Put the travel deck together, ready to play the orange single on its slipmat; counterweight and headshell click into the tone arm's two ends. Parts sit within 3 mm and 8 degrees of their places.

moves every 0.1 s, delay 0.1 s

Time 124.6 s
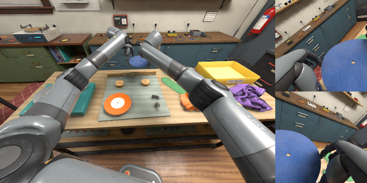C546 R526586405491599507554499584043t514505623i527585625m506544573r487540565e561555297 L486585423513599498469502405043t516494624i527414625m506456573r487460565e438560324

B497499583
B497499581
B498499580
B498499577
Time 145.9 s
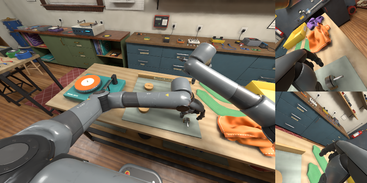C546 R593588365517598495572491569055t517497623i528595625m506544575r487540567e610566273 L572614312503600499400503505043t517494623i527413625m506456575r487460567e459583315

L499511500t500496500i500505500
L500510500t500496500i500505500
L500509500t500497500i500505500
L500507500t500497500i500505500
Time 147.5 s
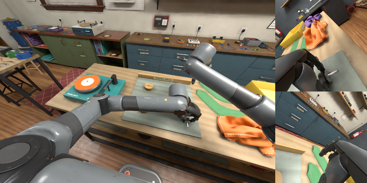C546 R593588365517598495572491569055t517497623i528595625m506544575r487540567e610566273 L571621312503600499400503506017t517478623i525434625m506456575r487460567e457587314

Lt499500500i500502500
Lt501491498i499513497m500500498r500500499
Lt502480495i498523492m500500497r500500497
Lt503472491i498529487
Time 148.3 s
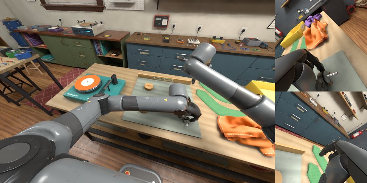C546 R593588365517598495572491569055t517497623i528595625m506544575r487540567e610566273 L571621312503600499400503506011t514474623i525437625m506456570r487460562e457587314

Rt500509500i499491500 L499491499
Rt500504500i500498500 L500480500m500500497r500500497
Rt501515500i499486500m500500499r500500499 L500466500
Rt500503500i500497500m500500501r500501500 L499456501t508473491m500500497r500499498
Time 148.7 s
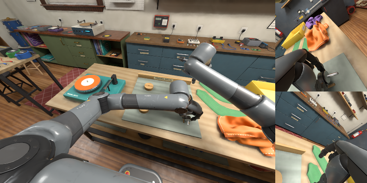C546 R593588365517598495572491569046t517504623i527589625m506544575r487540567e610566272 L571615312503600499400503506011t514474623i525437625m506456567r487460559e458585314

Rt500505500i500495500m500500501r500500501 L493450505
Rt500512499i499488499m500500499r500500499 L484452512
Rt502529496i498472495m500500497r500500497 L471466523m500499498r500499499
Rt500502500i500497500m500500499r500500499 L461480533
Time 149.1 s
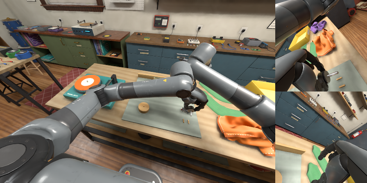C546 R593588365517598495572491569029t517515623i526577625m506544574r487540566e610566273 L566595316503600499400503506011t515474623i525437625m506456565r487459558e457577318

Rt499489501i501511501m500500501r500500501 L457492537500501500500
L456498538
L456500538
Rt500497500i500503500 L456500538
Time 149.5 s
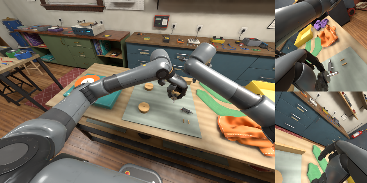C546 R593588365517598495572491569034t516511624i527581625m506544575r487540566e610566272 L547592332503600499400503506012t515474623i525437625m506455563r487458557e442576319

L455500538500501500500
L456499538
L456499538
L456499538t508472491i498528488r500499499
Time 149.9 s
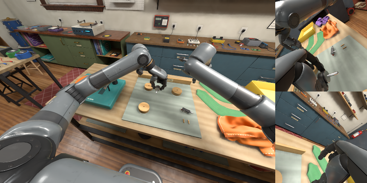C546 R593588365517598495572491569037t516510624i527582625m506544575r487541566e610566272 L528592349504600499400504507012t515474623i525437625m506455563r487458557e429575316

L456499538
L456500537499501500500
L456499537
R499501499 L457499537
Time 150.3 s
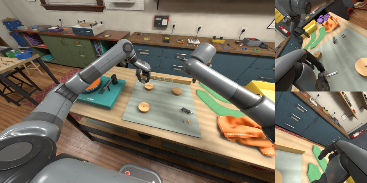C546 R593588365517598495572491569037t516510624i527582625m506544575r487541566e610566273 L511592364504600499400504508012t515475623i525437625m506455563r486457556e422573315

R497504492 L457499537e495487502
R493508482 L456499538
R489514470 L456499538501500500500
R484519461 L456499537501501500500
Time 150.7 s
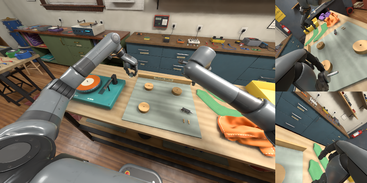C546 R591591360517598496572491569037t516510624i527582625m506544575r487541566e612567270 L489592383504600498400504508012t516475623i525437625m506455563r486457556e420568315

R482523455499500500500 L456500537
R481523455e510512477 L459501536
R486517466 L471503526
R491511478499500500500 L482505516
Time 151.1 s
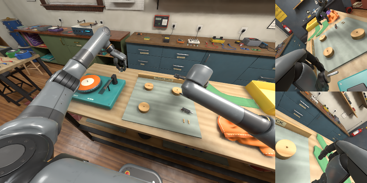C546 R584599343517598496572490569037t516510624i527582625m506544575r487541566e616574260 L472592397505600498401505509012t516475623i525437625m506455563r486457556e427560320

R493509483 L487507512
R493509483 L487507513
R493508483 L488507510
R493509483 L494512504
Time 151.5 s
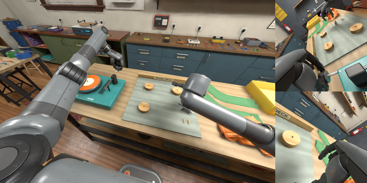C546 R580604333517598495572491569037t516510624i527582625m506544575r487541566e618576256 L464595404504600499401504509012t516475623i525437625m506455563r486457556e436554323

R494508484 L498515500
R496505489 L499511500
R498501496
Lt508472490i498528487
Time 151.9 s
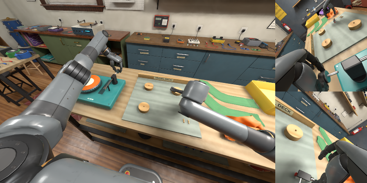C546 R578607328517598495572491569037t516510624i527582625m506544575r487541566e619578253 L463601405504600499400504509012t516475623i525437625m506455563r486457556e440552324

hold
R500500500
hold
R500501500t500506500i499495500
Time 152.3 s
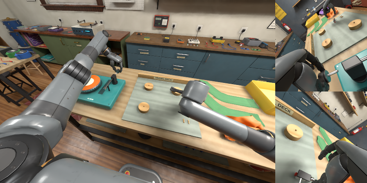C546 R578607328517598495572491569037t516510624i527582625m506544575r487541566e618578253 L463600405504600499400504509012t517475623i525437625m506455563r486457556e440552324

R500503499t500511500i499489500
R500505499500501500500t500511500i499488500
R499507499t501506500i500497500
R499509499500501500500t501511498i499488497m500500499r500500499
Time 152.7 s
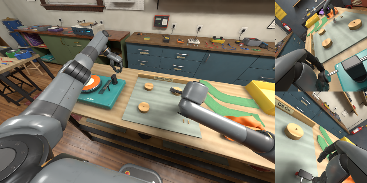C546 R578608328517598495573491568022t516520624i526572625m506544575r487541566e618579252 L463600405504600499400504509012t517475623i525437625m506455563r486457556e440552324

R499511498500501500500t500499500i500497500m500500501r500500501
R499511498500502500500t500501500i500499500
R499510499t501516496i499486496m500500499r500500499
R499507499t500501500i500501500m500500499r500499500
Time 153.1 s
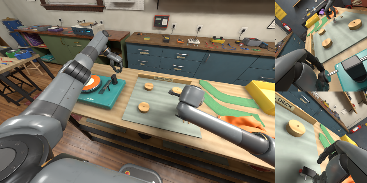C546 R577613327517598494574491567017t517523624i525568625m506544575r487540567e617581252 L463600405504600499400504509012t517475623i525437625m506455563r486457556e440552324

R500505499t500508498i499492498r500500499
R500506499500501500500t500492502i501509503m500500501r500500501
R500508500t500495501e500499500 Lt505472491
R500510500
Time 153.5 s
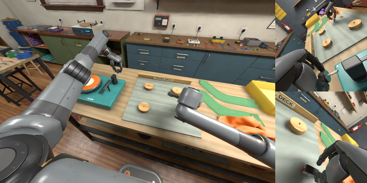C546 R577615327517598494574491566007t517530622i525562623m506544574r487540566e617582252 L463600405504600499400504509012t517475623i525437625m506455563r486457556e440552324

R501510500i500502500
R500511499
R500510500
R500507500
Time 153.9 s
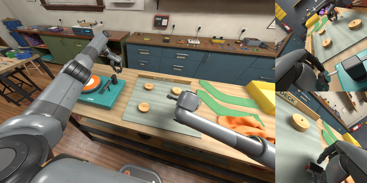C546 R577621327517598494575491566015t517525623i525568625m506544575r487540567e617583251 L463601405504600499400504509012t517475623i525437625m506455563r486457556e440552324

hold
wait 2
Rt500502500i500497500
Rt500504500i500495500
hold
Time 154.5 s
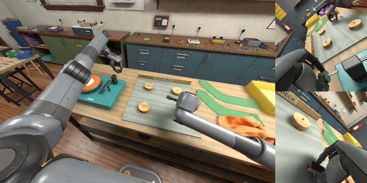C546 R577622327517598494575491566014t517525623i525567625m506544575r487540567e617583251 L463601405504600499400504509012t517475623i525437625m506455563r486457556e440552324

Rt500504500i499495500
Rt500504500i499495500
Rt500504500i499495500
Rt500504500i499495500
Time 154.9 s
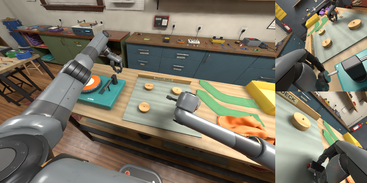C546 R577622327517598494575491566008t516528623i525562625m506544575r487540567e617583251 L463601405504600499400504509012t517475623i525437625m506455563r486457556e440552324

Rt500505500i499494500
Rt501504499i500496498r500500499
Rt502511497i499489495m500500497r500500497
Rt503518494i499483492
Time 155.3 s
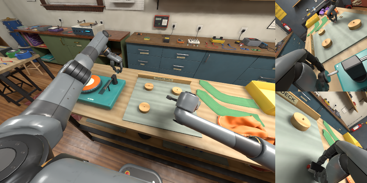C546 R577622327517598494575491566005t516530624i524558625m506544575r487540567e617583251 L463601405504600499400504509012t517475623i525437625m506455563r486457556e440552324

Rt503520493i499482492m500500497r500500497
Rm500500497r500500497
Rm500500497r500500497
Rt504518494i498482492m500500497r500500497
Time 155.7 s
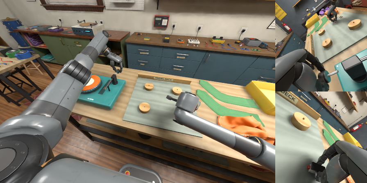C546 R577622327517598494575491566003t515532623i524557624m506544571r487540563e617584251 L463601405504600499400504509012t517475623i525437625m506455563r486457556e440552324

Rm500500497r500500497
hold
R500499499t505518494m500500497r500501497
R500492499
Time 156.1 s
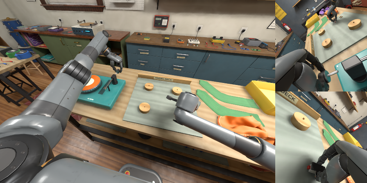C546 R577622327517598494575491566002t515532623i524557624m506544567r487540559e617584251 L463601405504600499400504509012t517475623i525437625m506455563r486457556e440552324

R500482500m500500497
R500468500r500501499
R497459500500499500500e507474512
R485458501500494500500e507461520
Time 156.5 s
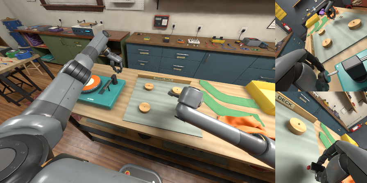C546 R577612327517598494575491566003t515532623i524557624m506544564r487542557e617582252 L463601405504600499400504509012t517475623i525437625m506455563r486457556e440552324

R470463502499488499500e501466524
R456477503499482500500e491483526
R447489504500478500500e486496526
R445497504500477500500e482502526
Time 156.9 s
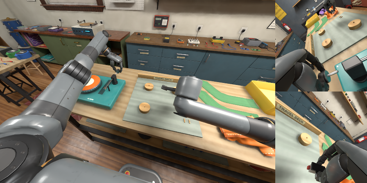C546 R565599328518598497562491578002t515532623i524557624m506544564r487542557e617569262 L463601405504600499400504509012t517475623i525437625m506455563r486457556e440552324

R444499504500477501500e481503525
R444500504500477501500e477502526
R444500505500477500500e477501525
R444500505500477500500e476499524
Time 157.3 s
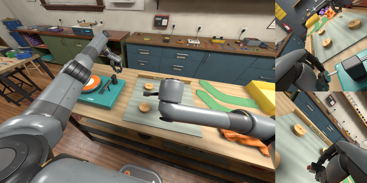C546 R537598330518598504527491596002t515532623i524557624m506544564r487542557e608570273 L463601405503600499400504509012t517475623i525437625m506455563r486457556e440552324

R445500505500477501500e475498522
R444500505500477501500t506518494m500501499r500501499e474499521
R445500504500477501500e474498519
R444500505500477501500e473497518
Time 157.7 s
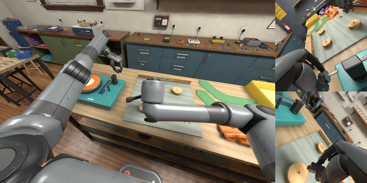C546 R512598333516598510492491599003t515532623i524557624m506545564r486543556e597569284 L463601405504600499400504509012t517475623i525437625m506455563r486457556e440552324

R445500505500477501500e473497516
R445500505500477501500e471496515
R446500505500477501500e471496513
R445500505499477502500e470496512
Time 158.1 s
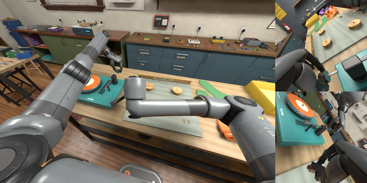C546 R488598335513598514459492591003t516532623i524557624m506545563r486543556e584567292 L463601405504600499400504509012t517475623i525437625m506455563r486457556e440552324

R444499506500477502500e468495511
R445499506500477501500e468495509
R446499506500477501500e464493508
R449500506500479502500e467495505
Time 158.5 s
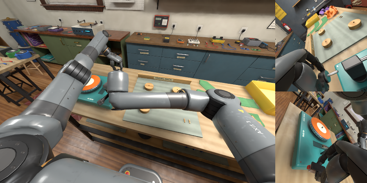C546 R463598337507598517430493571003t516532623i524557624m506545563r486543556e569564297 L463601405504600499400504509012t517475623i525437625m506455563r486457556e440552324

R454501505500481502500e468496503
R468504504500486501500e477498501
R483506503500492501500e487501500
R493505502e497502499
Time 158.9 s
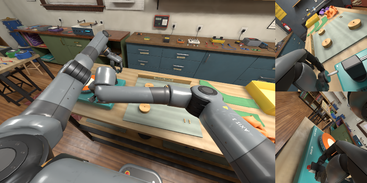C546 R446600338502598517414493551003t516532623i524557624m506545563r486543556e555561299 L463601405504600499400504509012t517475623i525437625m506455563r486457556e441552324

hold
hold
hold
hold
R500499502500501501500 L499501499500499500500
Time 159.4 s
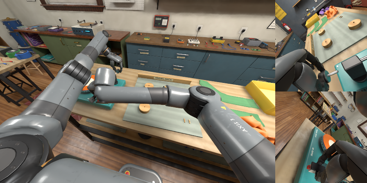C546 R444601339501598518414492550003t516532623i524557624m506545563r486543556e554562298 L463601405504600499400504509012t517475623i525437625m506455563r486457556e440552324

R500500503499502502500 L498501497500497500500
R500500503499502502500 L497500496
R499500503499502501500 L497500495
R500500503499503501500t506519494i498481492 L499499496
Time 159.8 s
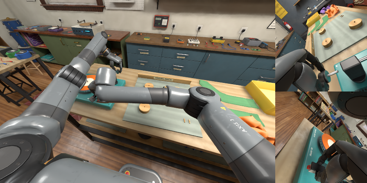C546 R444601340499599517415491552003t516532623i524557624m506545563r486543556e554563298 L462601404503600499400504506012t517475623i525437625m506455563r486457556e434557322

R501500503499502502500 L500499496
R501500503 L500499495
R501500503 L499499495
R500500502 L498500496
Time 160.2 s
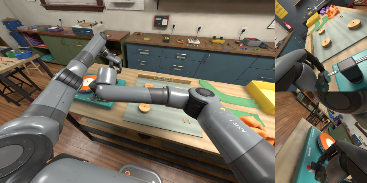C546 R444601341498599515417490554003t516531623i524557625m506545563r486543556e554563298 L461601402504600499400504506012t517475623i525437625m506455563r486457556e429560320

R500499502 L499499496
R501499502500501500500 L499500495
R501500503 L499499494
R501500502500500500500 L498499494
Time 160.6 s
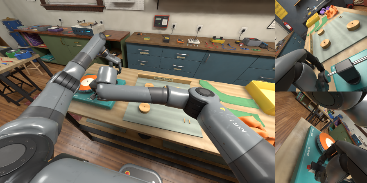C546 R444601342498599515417490555003t516531623i524557625m506545563r486543556e554563298 L461601400504600499400504506012t517475623i525437625m506455563r486457556e426562319

R500499502 L498499494
R501499503 L498499495
R501500503 L498500495
R501500503 L498499494
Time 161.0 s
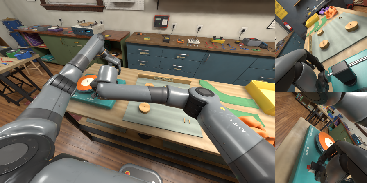C546 R445601344498599515417490555003t516531623i524557625m506545563r486543556e554563298 L460601398504600499400504506012t517475623i525437625m506455563r486457556e422564317

R501500503 L498499494
R501499503 L498499495
R502499503 L498500495
R502500503 L498500494
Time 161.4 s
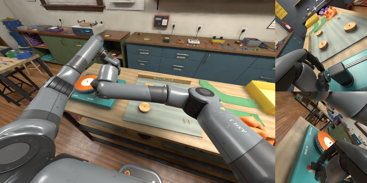C546 R445601345498599515417490555003t516531623i524558625m506545563r486543556e554563298 L460601396504600499400504506012t517475623i525437625m506455563r486457556e419565316

R501500503 L498499495
L499499497
L499499498499500500500
hold
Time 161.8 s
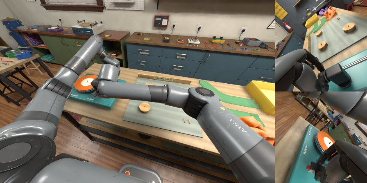C546 R445601346498599515417490554003t517531623i524557625m506545563r486543556e553563298 L459601394504600499400504506012t516475623i525437625m506455563r486457556e417566314

hold
Rt502510497i499490496 L499500498t503486497i499515495
Rt500501500i500499500 Lt501500500i500501500
Rt500499500i500501500 Lt500501500i500499500
Rt500499500i500502500 Lt500501500i500499500
Rt500498500i500502500 Lt500502500i500499500
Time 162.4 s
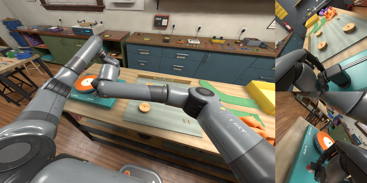C546 R445601346498599515417490554006t516530624i525559625m506545563r486543556e553563298 L459601394504600499400504506015t516476623i525435626m506455563r486457556e417566314

Rt500498500i500502500 Lt500503500i500499500
Rt500492500i501510500m500499504r500498504 Lt501507500i501491499m500501504r500502504
R500500500t500491500i501511500m500498507r500497506 Lt501510500i501486499m500500506r500503506
Rt501494500m500499508r500498507 Lt501507500i501489499m500499507r500502507
